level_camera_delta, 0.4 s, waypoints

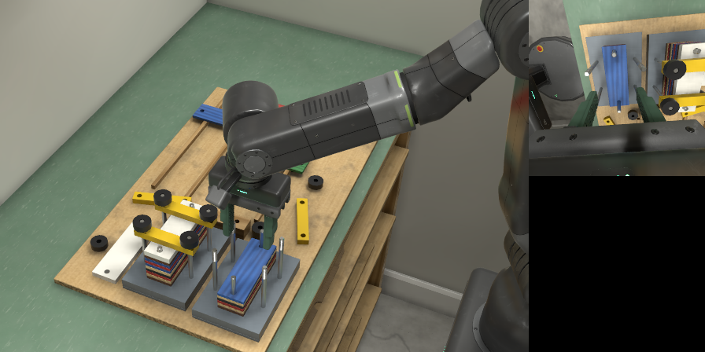R -1 857 830, 0 100 0, -92 0 40, 56. Base. Camera 1008, 2 66 75, 100 -3 0

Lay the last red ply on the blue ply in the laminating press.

R530513634500553500500 B500500500
